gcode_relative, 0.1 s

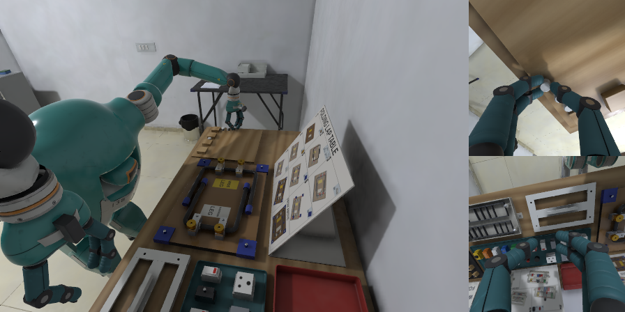R 409 -346 238, 1 0 -100, 1 100 0, 28, tips 0 -23 146, 12 22 146, -12 22 147. L 350 578 29, -1 0 -100, -54 -84 0, 9, tips 0 13 146, 12 -13 147, -12 -13 147. Base. Camera 682 -458 563, -26 79 -55, 96 29 -4

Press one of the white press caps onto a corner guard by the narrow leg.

T2 G91 G1 X-0.1 Y-1.5 Z13.8 A0.0 B0.0 C0.0 S0.0
